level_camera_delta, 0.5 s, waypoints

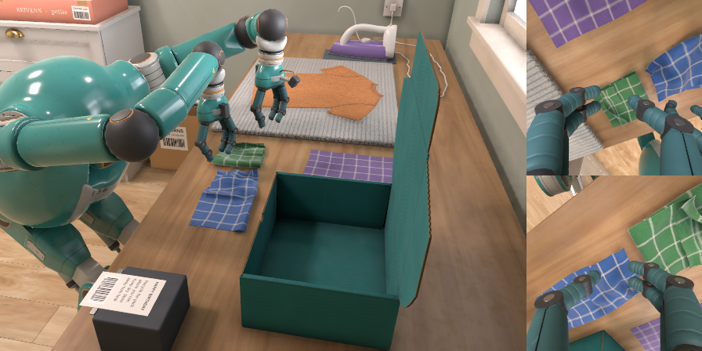R -116 549 1003, 3 100 -2, 63 0 77, 35, tips 0 -26 146, 12 26 147, -12 26 147. L 12 498 1085, -3 100 -1, -64 -3 -77, 35, tips 0 27 146, 12 -25 147, -12 -25 147. Base. Camera 1382, 0 53 85, 100 0 0

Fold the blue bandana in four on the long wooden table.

R499526506495447502499t500501500i500500500m500500500 L464574409500446505500t500500500i500499500m500500500 B500500500
